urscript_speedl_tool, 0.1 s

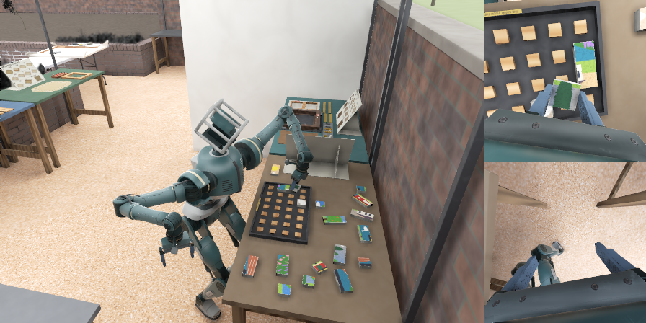R -286 1065 1012, 0 100 1, -93 0 -38, 110. L 287 1072 1569, -20 97 15, 55 -2 83, 49. Base. Camera 1983, -1 50 86, 100 1 0

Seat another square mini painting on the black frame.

speedl(in_tool([0.000, 0.000, 0.000, 0.00, 0.00, 0.00]), a=5) # right
rq_move(0) # right
speedl(in_tool([-0.040, -0.271, -0.001, 0.19, 0.00, -0.73]), a=5) # left
rq_move(160) # left
set_base([0.000, 0.000, 0.00])
